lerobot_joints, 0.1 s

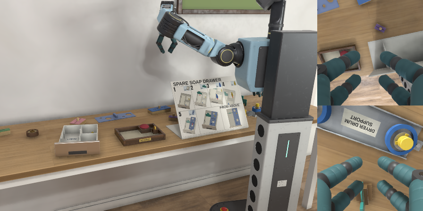R joints 88 47 -105 100 85 -74 -69, 476 -201 115, 0 -1 -100, -54 84 0, 18, tips 19 -17 131, 19 17 131, -19 17 131, -19 -17 131. L joints -1 116 17 99 -61 100 -74, 395 422 410, 0 0 -100, 0 -100 0, 24, tips 19 20 131, 19 -21 132, -19 -21 132, -19 20 131. Torso joints 658. Base. Camera -1281 823 669, 93 -20 -32, -21 -98 2
{"right_j1.pos": 87.8, "right_j2.pos": 47.1, "right_j3.pos": -104.7, "right_j4.pos": 99.6, "right_j5.pos": 85.4, "right_j6.pos": -74.3, "right_j7.pos": -69.4, "right_grip.pos": 17, "right_thumb_x.pos": 18.6, "right_thumb_y.pos": -17.3, "right_thumb_z.pos": 131.1, "right_index_x.pos": 18.6, "right_index_y.pos": 17.4, "right_index_z.pos": 130.8, "right_middle_x.pos": -18.6, "right_middle_y.pos": 17.4, "right_middle_z.pos": 130.8, "right_ring_x.pos": -18.6, "right_ring_y.pos": -17.4, "right_ring_z.pos": 130.8, "left_j1.pos": -1.4, "left_j2.pos": 116.4, "left_j3.pos": 17.4, "left_j4.pos": 98.6, "left_j5.pos": -61.1, "left_j6.pos": 100.1, "left_j7.pos": -74.3, "left_grip.pos": 22, "left_thumb_x.pos": 18.6, "left_thumb_y.pos": 20.0, "left_thumb_z.pos": 130.8, "left_index_x.pos": 18.6, "left_index_y.pos": -20.5, "left_index_z.pos": 131.6, "left_middle_x.pos": -18.6, "left_middle_y.pos": -20.5, "left_middle_z.pos": 131.6, "left_ring_x.pos": -18.6, "left_ring_y.pos": 20.1, "left_ring_z.pos": 130.9, "t1.pos": 658.0, "forward.pos": 0.0, "left.pos": 0.0, "turn_left.pos": 0.0}

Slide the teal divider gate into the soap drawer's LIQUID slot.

{"right_j1.pos": 87.9, "right_j2.pos": 47.3, "right_j3.pos": -104.7, "right_j4.pos": 100.0, "right_j5.pos": 85.3, "right_j6.pos": -74.4, "right_j7.pos": -69.1, "right_grip.pos": 17, "right_thumb_x.pos": 18.6, "right_thumb_y.pos": -17.5, "right_thumb_z.pos": 131.2, "right_index_x.pos": 18.6, "right_index_y.pos": 17.8, "right_index_z.pos": 130.9, "right_middle_x.pos": -18.6, "right_middle_y.pos": 17.8, "right_middle_z.pos": 130.9, "right_ring_x.pos": -18.6, "right_ring_y.pos": -17.8, "right_ring_z.pos": 130.9, "left_j1.pos": -0.8, "left_j2.pos": 116.0, "left_j3.pos": 17.2, "left_j4.pos": 98.9, "left_j5.pos": -61.2, "left_j6.pos": 100.3, "left_j7.pos": -74.2, "left_grip.pos": 22, "left_thumb_x.pos": 18.6, "left_thumb_y.pos": 19.6, "left_thumb_z.pos": 130.5, "left_index_x.pos": 18.6, "left_index_y.pos": -20.4, "left_index_z.pos": 131.7, "left_middle_x.pos": -18.6, "left_middle_y.pos": -20.4, "left_middle_z.pos": 131.7, "left_ring_x.pos": -18.6, "left_ring_y.pos": 20.0, "left_ring_z.pos": 130.5, "t1.pos": 658.0, "forward.pos": 45.8, "left.pos": 1.5, "turn_left.pos": 2.0}
